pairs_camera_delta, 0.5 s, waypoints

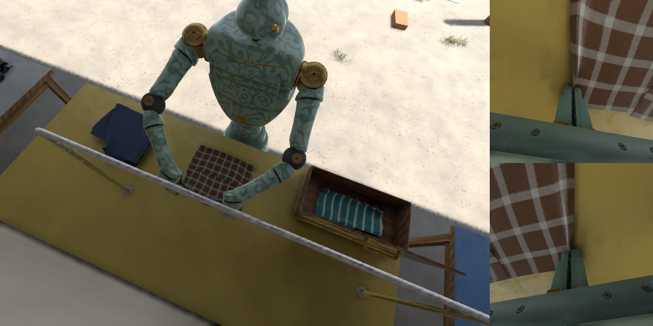R -311 121 1083, -5 37 93, -36 86 -36, 2. L -57 222 1057, -5 37 93, 36 -86 37, 3. Base. Camera 1073, 6 -40 -92

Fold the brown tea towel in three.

R: position x=+0 y=-2 z=+4 rotation rx=+0.1 ry=+0.1 rz=+0.0 grip=-2 | L: position x=+2 y=-2 z=+4 rotation rx=+0.1 ry=+0.1 rz=+0.0 grip=-3 | base forward=+0 left=+0 turn_left=+0.0
